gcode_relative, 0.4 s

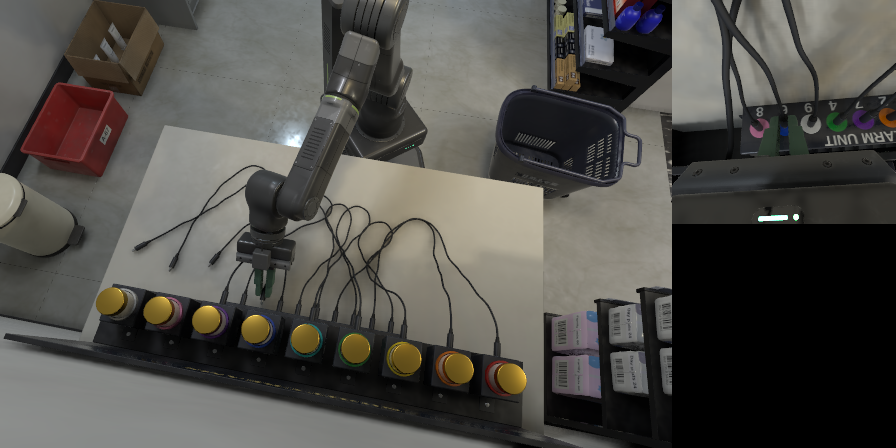R 454 -551 52, 56 -44 -71, 62 78 0, 10. Base. Camera 662 -495 882, -30 17 -94, 47 88 1

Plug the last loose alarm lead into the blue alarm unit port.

G91 G1 X12.0 Y-9.4 Z-1.5 A0.0 B0.0 C0.0 S0.0
